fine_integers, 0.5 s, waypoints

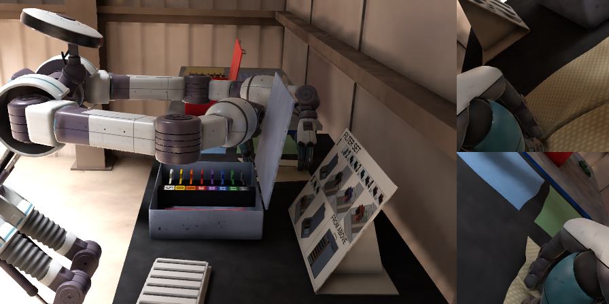R 746 85 871, 17 2 -99, 0 100 2, 15, tips 22 42 152, 30 75 153, 6 79 154. L 938 75 869, -1 0 -100, 2 100 0, 0, tips 22 -50 151, 29 -69 153, 7 -67 152. Base. Camera 593 -1654 1535, 4 94 -34, 100 -3 3
74596,8459,87088,11,29721,325,1461,2196,4206,15224,2969,7476,15347,591,7938,15433,93770,7477,86903,-275,-31336,65,0,2161,-5019,15147,2911,-6865,15333,661,-6723,15241,0,0,0

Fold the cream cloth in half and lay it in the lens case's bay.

74700,8382,86673,6,29724,284,0,2405,6662,14315,2965,5999,14832,593,6937,15035,93878,7483,86406,-279,-31324,45,0,2550,-7712,13944,2886,-4958,14528,681,-6128,14951,-1,0,0
